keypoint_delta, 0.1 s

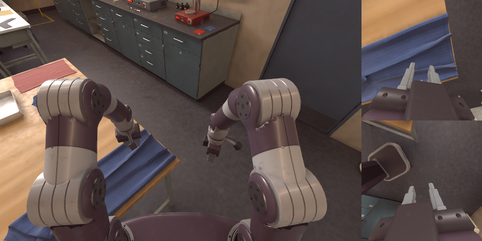R 139 663 385, 0 100 -1, 28 1 96, 36. L -219 644 434, -3 99 11, 96 0 27, 36. Base. Head 0 48. Camera 1571, 0 74 67, 100 0 0

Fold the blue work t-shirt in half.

R455504505492500504503499500 L499509535499499502503501491
